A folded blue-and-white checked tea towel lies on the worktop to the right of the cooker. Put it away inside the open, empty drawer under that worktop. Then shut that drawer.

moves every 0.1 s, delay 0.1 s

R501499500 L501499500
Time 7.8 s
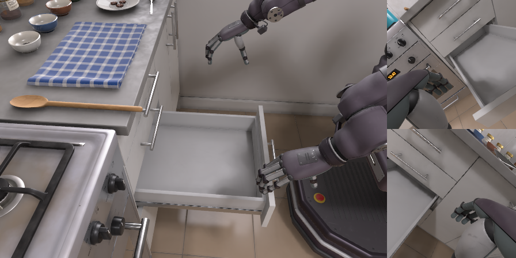C546 R533643474500600500400500509114t515476637i521609641m504609641r487610636l472611618e638546456 L561655351500600500600500491114t515524637i521391641m504391641r487390636l472389618e652537360

R501498500 L501497500
R501493500e499495500 L501493500e499494500
R501487500e499488500 L501487500e499488500
R501480501e499481500 L501480500e498480500
R501475501e500476500 L501474500e500476500
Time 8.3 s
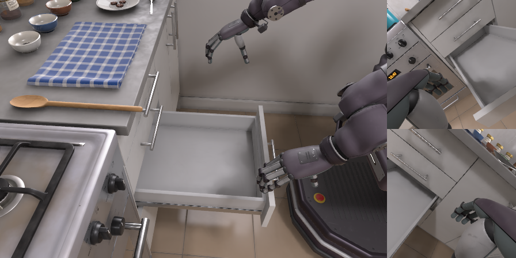C546 R533642474500600500400500509114t515476637i521609641m504609641r487610636l472611618e638544456 L561653351500600500600500491114t515524637i521391641m504391641r487390636l472389618e652536360

R501469501e501473501 L501468500e503473502
R501468500e501473501 L501468501e503473502
R501469500e501473500 L501470501e502473502
R501472500e500474500 L501472500e500474501
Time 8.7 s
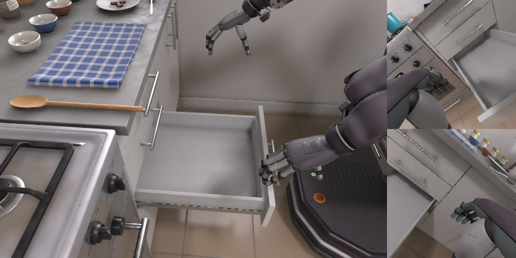C546 R533632474500600500400500509114t515476637i521609641m504609641r487610636l472611618e639535456 L561644351500600500600500491114t515524637i521391641m504391641r487390636l472389618e653527360

R500473500e499474500 L501473500e500474500
R501472500e499474500 L501472500e500474500
R501473500e499474500 L501473500e499474500
R501473500e499474500 L501473500e499474500
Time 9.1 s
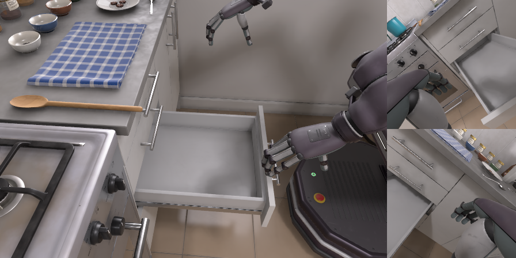C546 R533623474500600500400500509114t515476637i521609641m504609641r487610636l472611618e639526456 L561634351500600500600500491114t515524637i521391641m504391641r487390636l472389618e653518360

R501473500e499474500 L501473500e499474500
R501473500e499474500 L501472501e500474500
R501473500e499474500 L501472501e500474500
R501473500e499474500 L501473501e499474500
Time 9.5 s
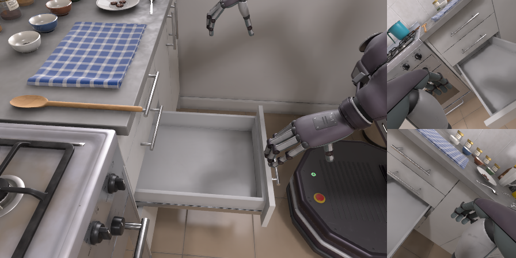C546 R533614474500600500400500509114t515476637i521609641m504609641r487610636l472611618e639517456 L561625351500600500600500491114t515524637i521391641m504391641r487390636l472389618e653509360

R501473500e499474500 L501473500e499474500
R501473501e499474500 L501473500e499474500
R501474501e499474500 L501473500e499474500
R501474501e499474500 L501473500e499474500
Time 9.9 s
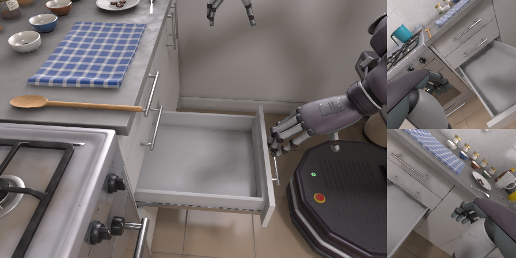C546 R533605474500600500400500509114t515476637i521609641m504609641r487610636l472611618e639508456 L561616351500600500600500491114t515524637i521391641m504391641r487390636l472389618e653500360

R501476500e498475500 L501475500e497474499
R501480500e496476499 L501480500e495475498
R501486500e497483499 L501486500e495482498
L501493500
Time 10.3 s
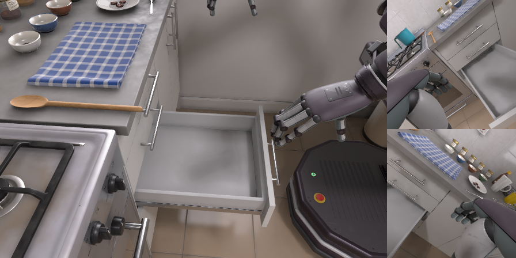C546 R533597474500600500400500509114t515476637i521609641m504609641r487610636l472611618e639500456 L561608351500600500600500491114t515524637i521391641m504391641r487390636l472389618e652491360

hold
hold
R496498498500499501500t500503501i500497500m500496500r500497500l500497501 L493496504500501501500t500497501i500504500m500504500r500503500l500503501
R490497496500499502500t500511502i500488500m500488500r500488500l501490503 L484494508500502502500t500489502i500512500m500512500r500512500l501510503
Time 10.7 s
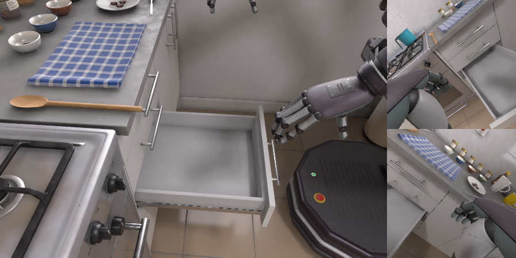C546 R533595474500600500400500509114t515476637i521609641m504609641r487610636l472611618e638498456 L561607351500600500600500491114t515524637i521391641m504391641r487390636l472389618e652489360

R482497494500498503500i500488500m500488500r500488500 L473492514500502503500i500512500m500512500r500512500
R476497491500497504500t500507501i500495500m500495500r500495500l500494501 L464490518501503504500t500493501i500505500m500505500r500505500l500506501
R470497490500496505500r500496500l500496500 L455488522501504505500t500495501i500501500m500501500r500503500
R466497488500495505500t500509501i500496500m500498500 L448486524501505505500t500488502i500505500m500503500
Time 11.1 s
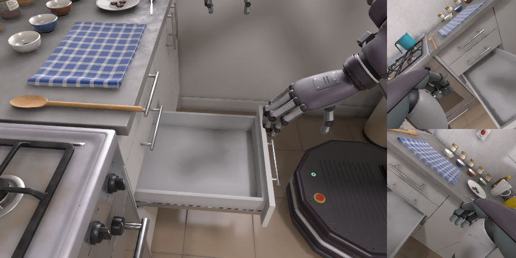C546 R527595473497600500400497507096t515487640i521598641m504598641r488598636l473601621e635499456 L553605355498600500599502489095t515513640i521403641m504402640r488402636l473399621e647490361

R463496487500495506500t500502500i500497500m500497500 L445486526501505506500t500497500i500502500m500501500
R463496487500495506500t500510501i500495500m500496500 L443485527501505506500t500493501i500505500m500503500
R463496487499495506500t500497500i500499500m500499500 L444485528502505506500t500507499i500498500m500499500
R463496487499495506500t500496499i500501500 L443485527502505506500i500498500m500499500
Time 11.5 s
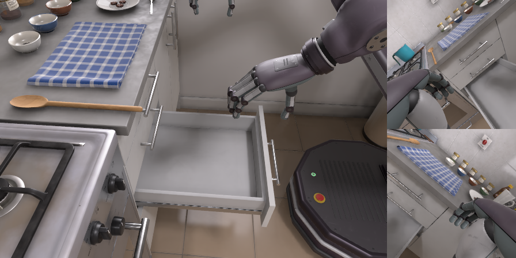C546 R515594468492600500400492501087t515493640i521594641m504595641r488596636l473598621e628504457 L534600363492600501598508483085t515506641i521406641m504404640r488403636l472400621e637494364

R463497487500495506500 L443486527501505506500m500499500
R463499487500495507500i500501500 L443488527501505506500
R463501487500495506500 L443490527501504506500
R463502488499495506500 L443494527502504506500
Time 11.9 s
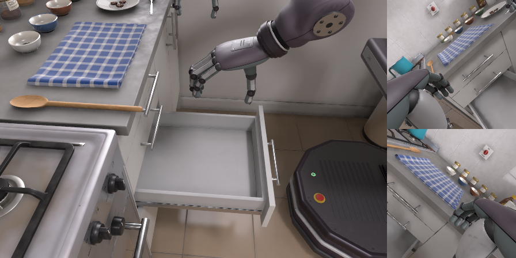C546 R501593464485599499401485495091t515489640i521595641m504595641r488596636l473598621e620510458 L514596373486599503596514477093t515512640i521404641m504404640r488403636l472400621e625499367

R463503487499496505500 L443497527502504506500
R463505487499496505500 L443501527502504505500
R464507487500496504500 L443505527501504505500
R464509488499496504500 L443508527501504504500
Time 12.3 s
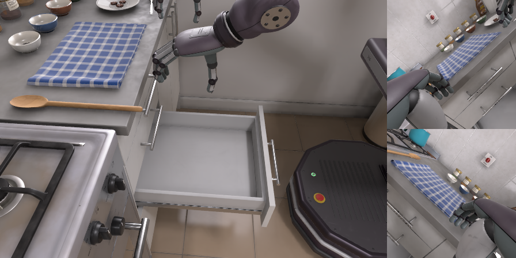C546 R488595460479598498403479490091t515489639i521595641m504595641r488596636l473598621e612519459 L494595382481598506594520473093t515512640i521404641m504404640r488403636l472400621e612509371

R465509488499497504500 L444509526501503504500
R467509489499497504500 L447510524501503504500e460558516
R471508490500497504500 L454509521501503504500e465558515
R476507491 L461507519501503504500
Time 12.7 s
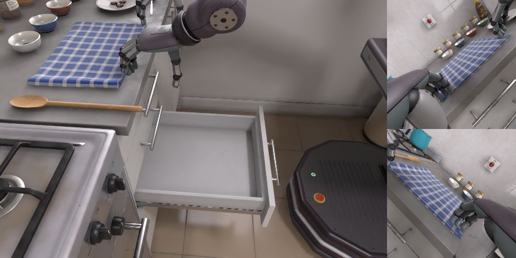C546 R475598456476597496404476486091t515489639i521595641m504595641r488596636l473598621e603531459 L474598391477597508592524469093t515512640i521404641m504404640r488403636l472400621e598526376

R482505493500498502500 L471505515
R488503495499499502500 L480503510
R494501498 L490501505
hold
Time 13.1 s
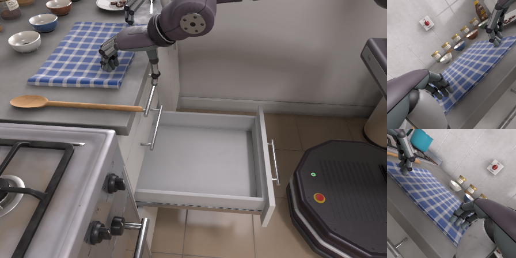C546 R467600453473596496405473484091t515489639i521595641m504595641r488596636l473598621e598542458 L463600397475596509591527467093t515512640i521404641m504404640r488403636l472400621e590542380

hold
hold
hold
hold
hold
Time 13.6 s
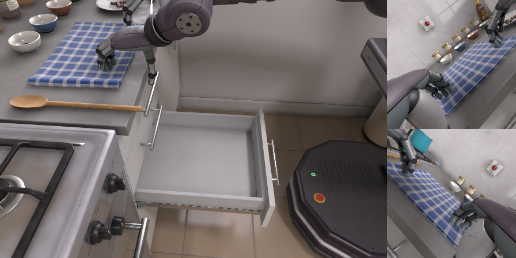C546 R466600453473596495405472484091t515489639i521595641m504595641r488596636l473598621e597544458 L461601398474596509590527467093t515512640i521404641m504404640r488403636l472400621e589545380

R502498500 L502498500
R503498500 L503498500
hold
hold
hold
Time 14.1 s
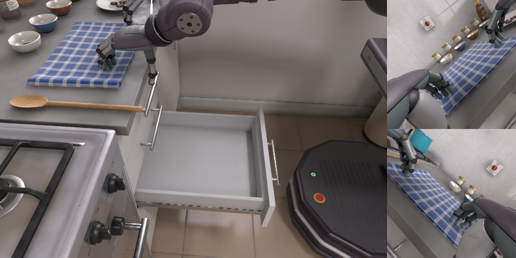C546 R467600453473596495405472484091t515489639i521595641m504595641r488596636l473598621e598543458 L462600398474596509590527467093t515512640i521404641m504404640r488403636l472400621e589544380

hold
R503504500 L503504499
R504509499 L504509498
R504512499 L503512498
R503512499 L503512499
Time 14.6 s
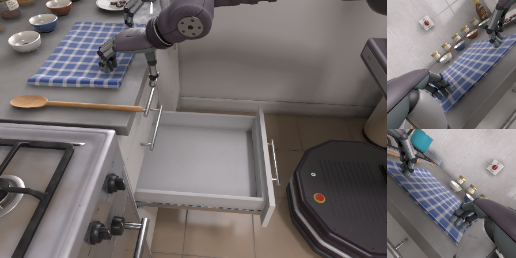C546 R467602453473596495405472484091t515489639i521595641m504595641r488596636l473598621e598543458 L462602397474596509590527467093t515512640i521404641m504404640r488403636l472400621e590544380

R505509499 L504509500
R507506499 L508506500
R512505499 L511505500500501500500
R515505498i500498500 L516504499m500503500
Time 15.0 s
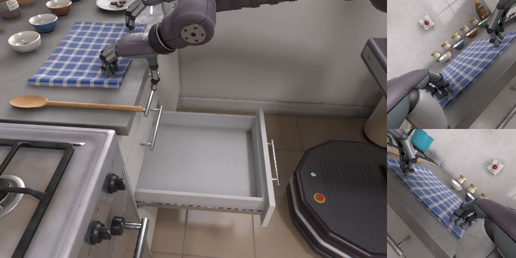C546 R468604452471596495406471484093t515489639i521597641m504597640r488596636l473598621e598541458 L463604397473596510590528467095t515512640i521402640m504401640r488403636l472400621e590543379

R522504498m500497500 L522504498
R527504497i500497500m500496500 L527503498i500503501m500504501
R531504498i500496500m500496501 L531503498m500505501
R531504498m500495501 L532503498i500504500
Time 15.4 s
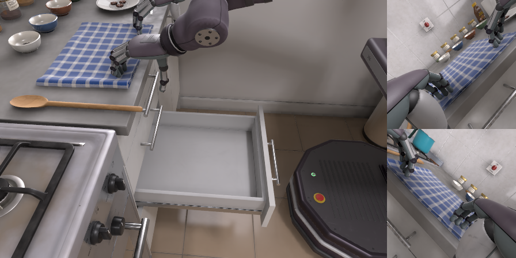C546 R475604452471596495406470484093t515489639i521597640m504597640r488596636l473598621e602534458 L469604396472596510590529467095t515512640i521402641m504401640r488403636l472400621e594534377

R528504498 L529504498
R523503498i500496501 L523504498m500505501
R515502499m500495501 L515502499m500505500
R509499499 L508499499
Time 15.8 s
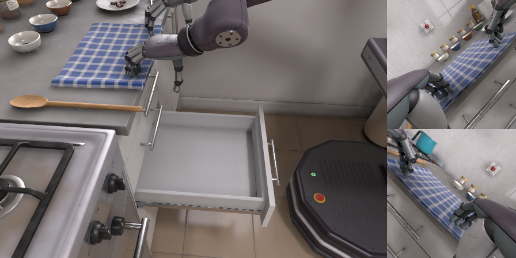C546 R483604451471595495406470484091t515489639i521595641m504596640r488596636l473598621e607525458 L478604396472595510589530467094t515512640i521404640m504403641r488403636l472400621e599525375

R504495500i501497500 L504494500i501503500
R503491500 L503491500
Rm501497500 L502491500i500501500
R502493500i500501500m501499499 Li500499500m500499500
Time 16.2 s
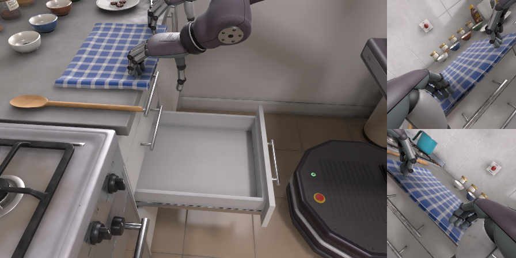C546 R484603451472596495405472484088t515489639i522592641m504592641r488596636l473598621e609523458 L479603396474596510590528466090t515513640i522407640m504407640r488403636l472400621e600523375

Ri499503500m500502499 Li500498500m500497500
Rm499504500 Li500498500
Lm500498500
hold
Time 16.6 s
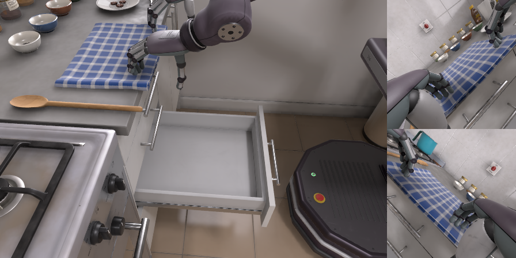C546 R484602451473596495405472484090t515489639i521595641m504594641r488596636l473598621e609522458 L479602395474596510590528466093t515513640i521405640m504405640r488403636l472400621e601522375

R500499500500500503500t500513500i500488500m500488500r500488500l500489500 L500499501501499503500t500489500i500513500m500512500r500512500l500511500
R498499500499500508500 L498499501502499508500
R496500499498500513500t500512500i500489500m500488500r500488500l500490499 L497499502504498512500t500491499i500512500m500512500r500512500l500510499
R495500499497500516500t500511500i500488500m500488500r500488500l500490499 L496500502505498515500t500489499i500512500m500512500r500512500l500510499
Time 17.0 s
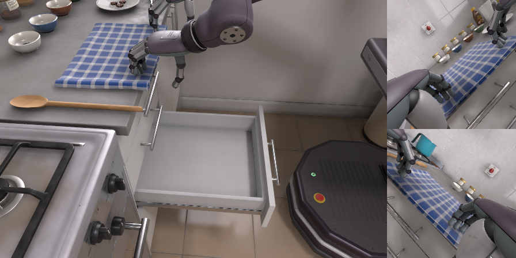C546 R483602451468595495407467484068t515501640i521584641m504584641r488584636l473587621e609522458 L478602396469595511589533467071t515502640i521417640m504416641r488415636l472411621e601522374

R494501499497500517500t500510500i500488500m500488500r500488500l500489500 L495501503505497516500t500488500i500512500m500512500r500512500l500511500
R494502499497500517500t500507500i500495500m500494500r500495500l500495500 L494502503505497517500t500490500i500505500m500505500r500505500l500511500
R494503500497500517500t500497500i500499499r500497500l500495500 L494502503505497517500t500493500i500503500m500504500r500504500l500505500
R494504499496500518500t500504500i500494499m500497499 L494502503506498517500t500502500i500503499l500503500
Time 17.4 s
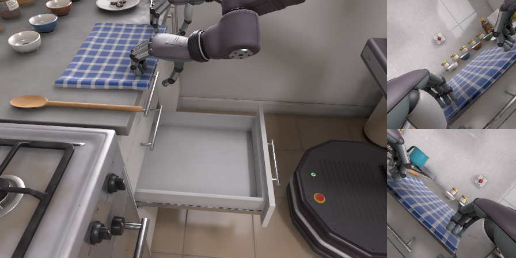C546 R480602450450586492415449485046t515512640i521573641m504572641r488573636l473577621e609522461 L475603397452586515582550473047t515489640i521428641m504427641r488426636l473425621e600522363

R494505499496500518500t500499500i500497500m500498500 L494502503506498518500t501489499i499511498m500507499
R494506499497500518500t500502500m500499500e488519515 L494504503506498518500t500499500i499500500m500501500
R494506499497500517500t500503500i500499500m500499500e487520512 L495505504506498517500t500499500i500497501m500499500e488532474
R495506499497500515500t501518497i500491497m500495498 L495505504505498515500e488531481
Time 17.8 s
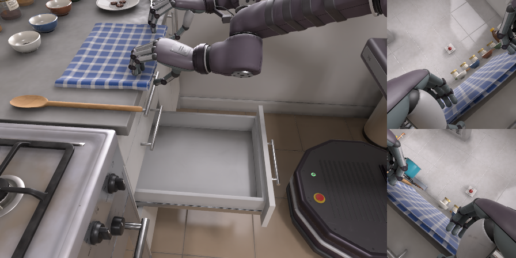C546 R477603450433574489427432487043t515511640i521570640m504570641r488571636l473574620e607526466 L472603398435574518571567478037t516484639i521433640m504431640r488429636l473426621e597530349

R496505499497499512500t500501500i500501500m500501500 L496504504505498512500e489527488
R497504499498499510500 L497504503504499510500
R498502500499500507500m500503501
L500501500501500504500
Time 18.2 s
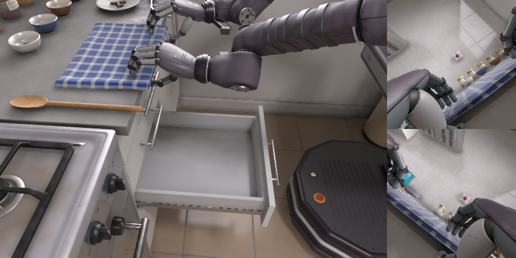C546 R474605449424563487438423489040t515515640i521570640m504571640r488571636l473574620e603531468 L470604399425563520561577484041t515486639i521430640m504430640r488429636l473426621e594539344

hold
R501499500
hold
hold
hold
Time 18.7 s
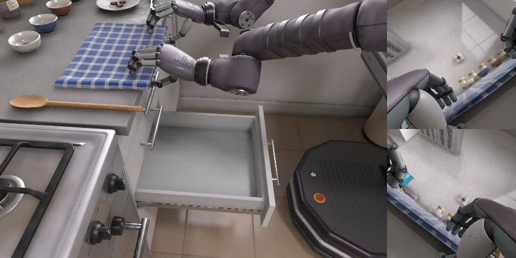C546 R474605449422562487439421489042t515513640i521570640m504571641r488571636l473574620e602533468 L470605399424561521559579484041t515486639i521430640m504430640r488429636l473426621e593541343

hold
R500499500 L500500500
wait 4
R502497501t500506500i500495500m500495500r500495500l500495500 L502497500t500495500i500505500m500505500r500505500l500505500
R503495500 L503495500
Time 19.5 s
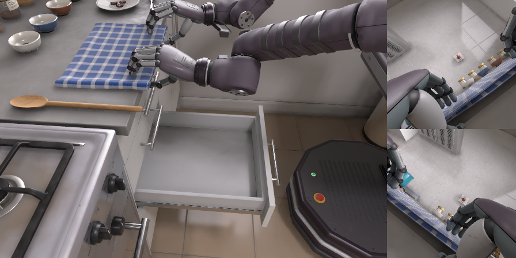C546 R474605449422562487439421489042t515513640i521570640m504571641r488571636l473574620e602533468 L469605399424561521559579484041t515486639i521430640m504430640r488429636l473426621e593541343

R504494500t500506500i500495500m500495500r500495500l500495500 L504494500i500505500m500505500r500505500l500505500
R504494500t500504500i500495500m500495500r500495500l500495500 L504493500t500496500i500505500m500505500r500505500l500505500
R504494500t500504500i500495500m500495500r500495500l500495500 L504494500i500505500m500505500r500505500l500505500
R504495500t500504500i500495500m500495500r500495500l500495500 L504494500t499496500i500505500m500505500r500505500l500505500
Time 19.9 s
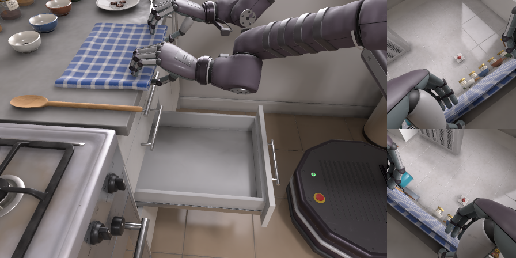C546 R475603449422562487439421489028t515520640i521564640m504564641r488565636l473567621e603532468 L470603399424561521559579484029t516481640i521437641m504436640r488435636l473433621e594540343

R504495500t500505500i500495500m500495500r500495500l500495500 L504495500t499496500i500505500m500505500r500505500l500505500
R504495501t500505500i500495500m500495500r500495500l500495500 L504495500t500496500i500505500m500505500r500505500l500505500
R503495501t500505500i500495500m500495500r500495500l500495500 L503495500t500496500i500505500m500505500r500505500l500505500
R503496500t500505500i500495500m500495500r500495500l500495500 L503496500t500496500i500505500m500505500r500505500l500505500
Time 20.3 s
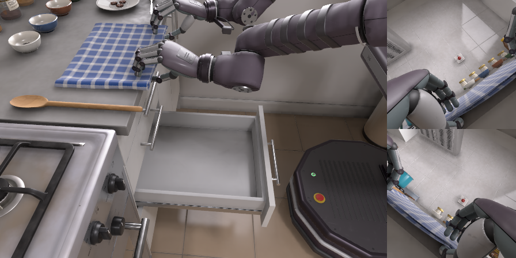C546 R476602449422562487439421489016t515526640i521557641m504557641r488558636l473560621e604530468 L471602399424561521559579484017t515476640i521443641m504443641r488442636l473440621e594538343

R503497500t500505500i500495500m500495500r500495500l500495500 Lt500495500i500505500m500505500r500505500l500505500
Rt499505500i500495500m500495500r500495500l500495500 L502498501t500495500i500505500m500505500r500505500l500505500
Rt499505500i500495500m500495500r500495500l500495500 Lt500495500i500505500m500505500r500505500l500505500
Rt500506499i500494499m500494499r500495500l500495500 Lt500495500i500505500m500505500r500505500l500505500
